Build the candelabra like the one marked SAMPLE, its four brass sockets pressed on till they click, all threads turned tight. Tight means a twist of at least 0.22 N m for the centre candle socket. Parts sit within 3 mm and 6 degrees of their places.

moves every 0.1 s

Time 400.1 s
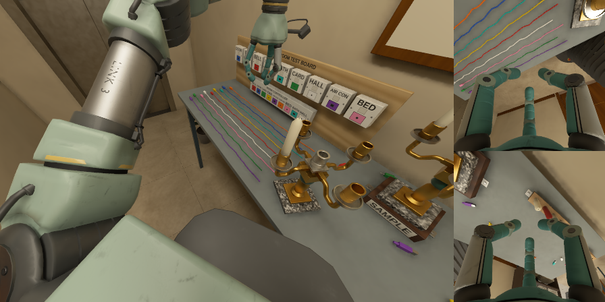C547 R684571252500600499564499423033t500475646i522513646m479513646e636525202 L526547371497600499551501414036t500526647i522487646m478487647e472504331

R519554493501494500500
R515544494501495500500
R510531496501496499500
R505517497
R502507498
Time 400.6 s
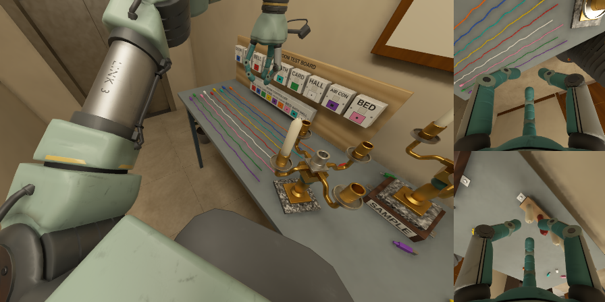C547 R690586250500600500568500427033t500475646i522513646m479513646e638534202 L526547371497600499551501414036t500526647i522487646m478487647e471504331

hold
hold
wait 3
R497497500
R496497500
hold
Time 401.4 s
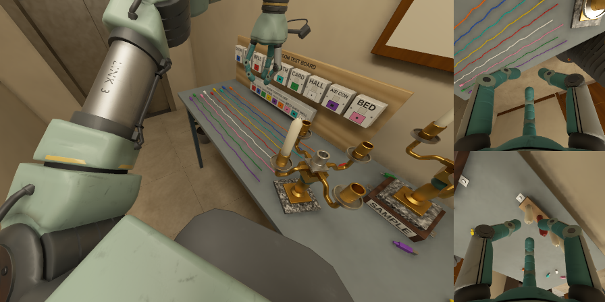C547 R690586250500600500568500427033t500475646i522513646m479513646e639534201 L526547371497600499551501414036t500526647i522487646m478487647e472504331

hold
hold
R498504499 L491499502
R498512499 L482499506
R498524499 L468499513
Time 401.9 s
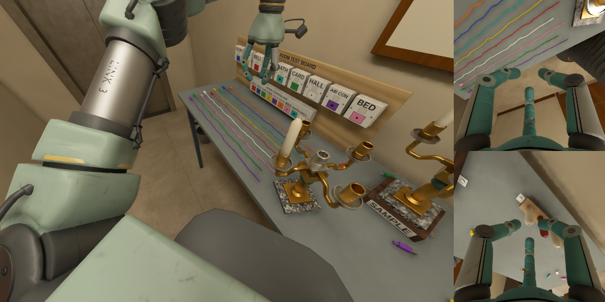C547 R690589250500600500568500427033t500475646i522513646m479513646e639535201 L523547373497600499551501414036t500526647i522487646m478487647e470503331

R498533499501500500500 L459499518
R498536499 L459499518
R498533499 L466499515
R498524500 L478499508
R499515499 L488499504
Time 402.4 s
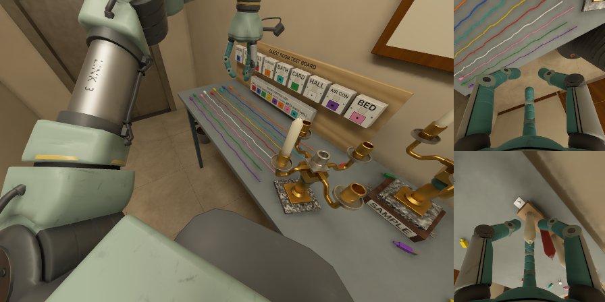C547 R690602250500600500568500427033t500475646i522513646m479513646e640541200 L511547379497600499551501414036t500526647i522487646m478487647e461503333

R499507499
R499502499500500500500
hold
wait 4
L497499499
hold
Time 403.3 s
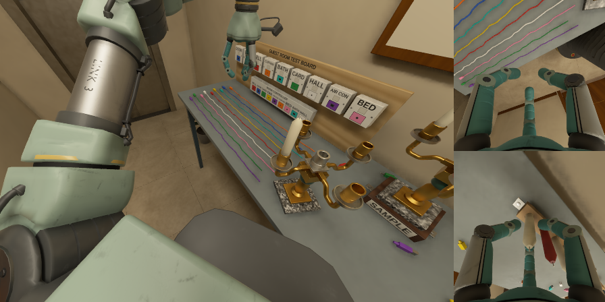C547 R690603250500600500568500427033t500475646i522513646m479513646e640542200 L510547379497600499551501414036t500526647i522487646m478487647e461503333

hold
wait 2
Rt500504500i496498500m503498500
hold
Rt500504500i496498500
Rt500504500i496498500m503498500
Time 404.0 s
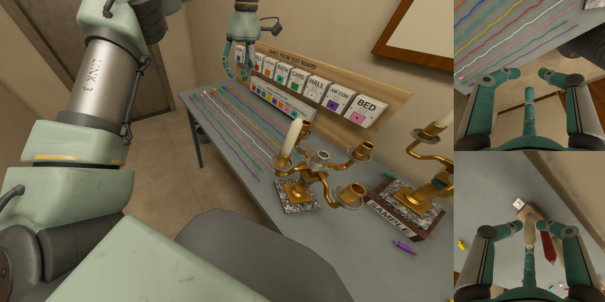C547 R690603250500600500568500427027t500479646i519511646m482511646e640542200 L510547379497600499551501414036t500526647i522487646m478487647e460503333

Rt500504500i496498500
Rt500504500i496498500m503498500
Rt500504500i496497500m503498500
Rt500504500i496497500
Rt500500501i500499500m503498500
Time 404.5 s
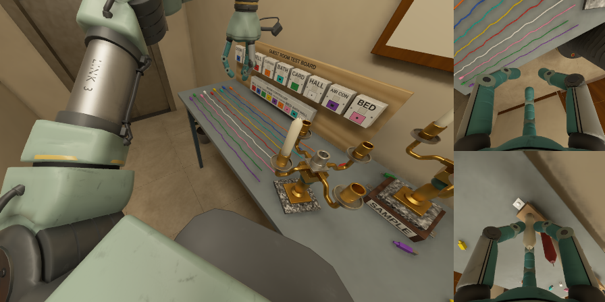C547 R690603250500600500568500427017t500484647i514508647m485509646e640542200 L510547379497600499551501414036t500526647i522487646m478487647e460503333

Rt500503499i496497498m503498499
Rt500508496i489493494m510494495
Rt500514493i483490490m515491491
R498496499t500511494i486492492m512493493
R498493499t500510495i487493493
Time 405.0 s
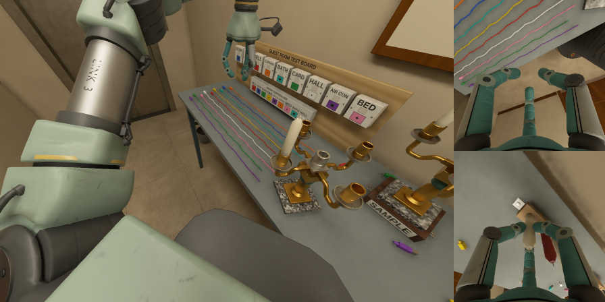C547 R690603250500600500568500427014t500485646i513508646m486508646e640542200 L510547379497600499551501414036t500526647i522487646m478487647e460503333

R498487499
R497479499
R496470500
R493463501500501500500
R490456502499502500500
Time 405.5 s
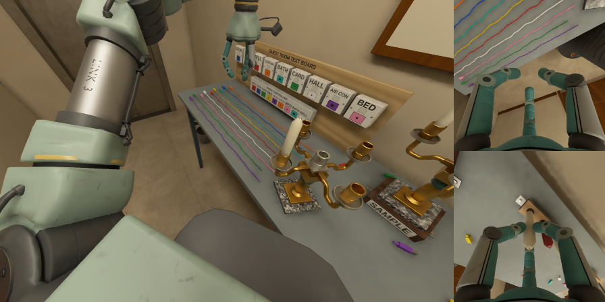C547 R689594250500600500568500426014t500485646i513508646m486508646e639539199 L510547379497600499551501414036t500526647i522487646m478487647e460503333

R486450503499504500500
R483444504499505500500
R481438504499505500500
R480435504499505500500
R479432505499505500500
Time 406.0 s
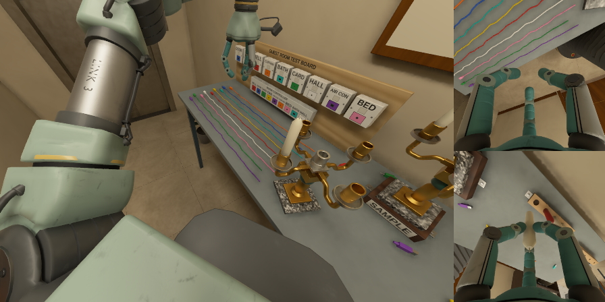C547 R683572252500600499563500422014t500485646i513508646m486508646e637529200 L510547379497600499551501414036t500526647i522487646m478487647e460503333

R478432506499505500500
R475432508
R472432510499502500500
R468433512
R464435513499500500500
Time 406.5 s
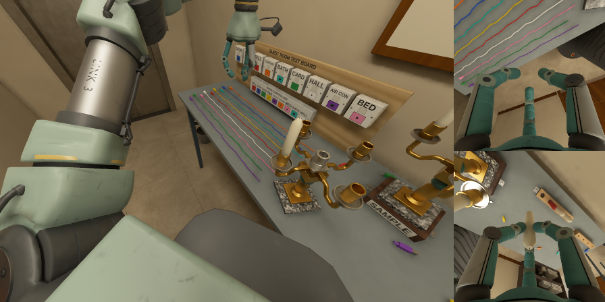C547 R673545256500600498560499420014t500485646i513508646m486508646e632513205 L510547379497600499551501414036t500526647i522487646m478487647e460503333

R461439514499499500500
R457445516498499500500
R453452518
R447461520
R442470522
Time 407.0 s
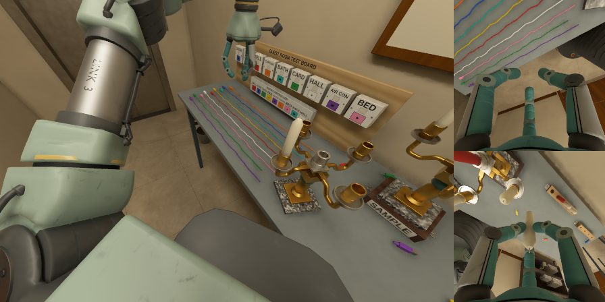C547 R656526263500600497561497421014t500485646i513508646m486508646e623498210 L510547379497600499551501414036t500526647i522487646m478487647e461503333

R438478521
R434485520
R431491518501500500500i487492492m513493493
R428496517i488492493m512493493
R428500517502500500500i487492492m513493493
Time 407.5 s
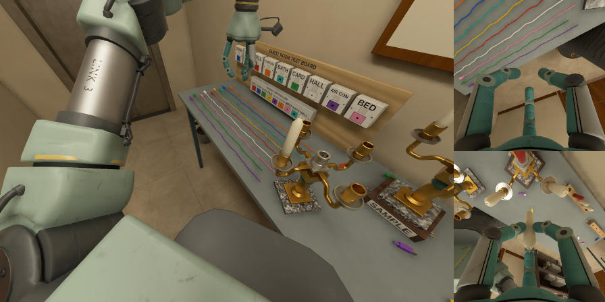C547 R630522272501600497561497421014t500485646i513508646m486508646e620494211 L510547379497600499551501414036t500526647i522487646m478487647e461503333

R429504518t500512494i485491491m515492491e503505515
R431507521502500501500t500513493i483490490m516491490e502506523
R434509526502501501500t500514493i483490489m517490490e499503531
R436511531e496502538
R438512536
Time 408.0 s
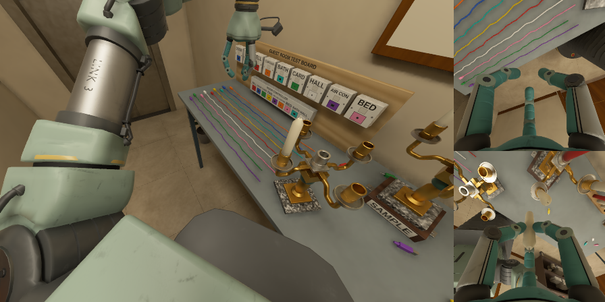C547 R604525282501600499561499420014t500485646i513507646m486508646e620495219 L510547379497600499551501414036t500526647i522487646m478487647e461503333

R439513540
R441514544
R443515546
R444516547501501501500t500512494i485491491m515492491
R446516549t500511494i486492492m513493492
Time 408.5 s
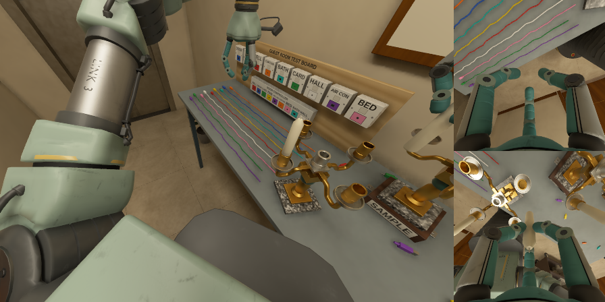C547 R581531300500600499560499420014t500485646i513507646m486508646e614496240 L510547379497600499551501414036t500526647i522487646m478487647e461503333

R447516549t500509496i488493494m512494494
R448516550
R449516550
R452515548i488493493
R456514545t500510495i487492492m513493493
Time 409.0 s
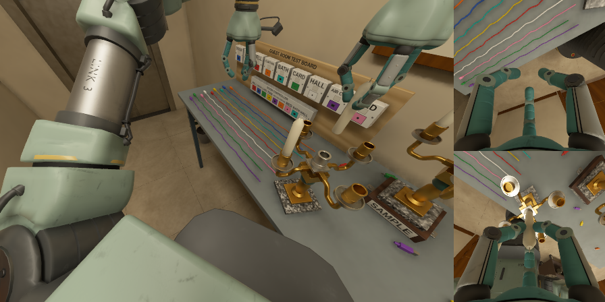C547 R562538320500600499560499420015t500485646i513508646m486508646e601498262 L510547379497600499551501414036t500526647i522487646m478487647e461503332

R463511537t500512494i485491491m514491492
R473508526t500509495i488493493m512493493 L500499498
R483505516
hold
Rm512494494
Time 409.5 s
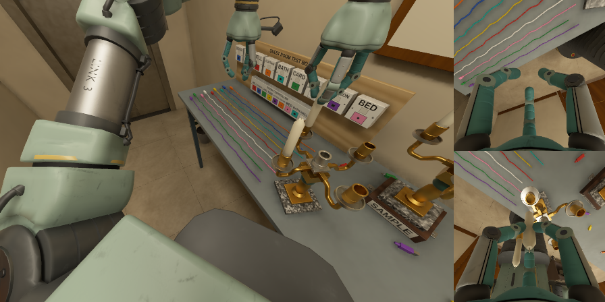C547 R553541329500600499560500420014t500485646i513507646m486508645e590500272 L510547379497600499551501414036t500526647i522487646m478487647e461503332

R500499499501501500500
hold
R500499498501500500500
hold
hold
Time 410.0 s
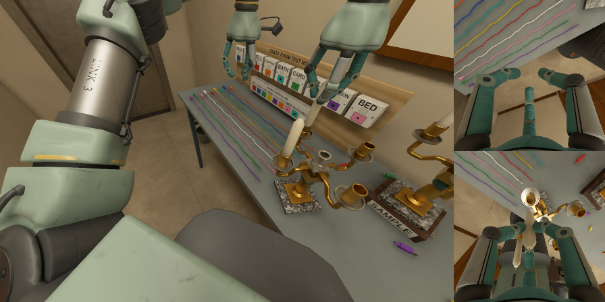C547 R553541329500600500559500420014t500485646i513507646m486508646e590500272 L510547379497600499551501414036t500526647i522487646m478487647e461503332

R502499501
R504500504
R506501509
R508502513499500500500
R509504515
